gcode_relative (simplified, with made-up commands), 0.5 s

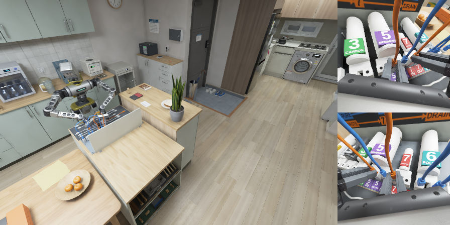R 615 -126 64, 75 35 -57, 42 -91 0, 13. L 617 -51 60, 71 -41 -57, -50 -87 0, 13. Base. Camera 1972 -505 1151, -53 60 -60, 75 66 0

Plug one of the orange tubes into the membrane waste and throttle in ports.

T1 G91 G1 X0.2 Y-0.1 Z-5.8 A0.0 B0.4 C0.0 S0.0
T2 G91 G1 X0.8 Y-0.5 Z-6.4 A0.1 B0.7 C-0.1 S0.0
